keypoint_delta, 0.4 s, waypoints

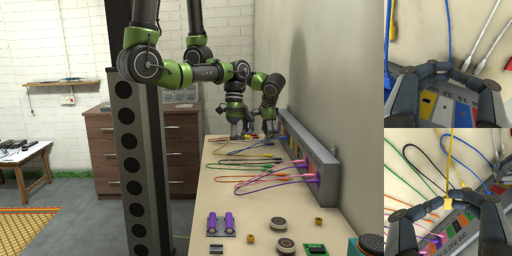R 174 329 1005, 32 92 22, 57 -38 73, 8, tips 0 -15 128, 12 8 130, -12 12 130. L 302 399 1177, 2 99 -16, -12 16 98, 0, tips 0 7 127, 12 -4 129, -12 -4 129. Base. Camera 1225, -1 27 96, 100 5 0

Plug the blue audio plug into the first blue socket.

R500500500505497506496504494t500505498i500496498m500495498 L500500500t500499501i500501500m500503499 B500500500
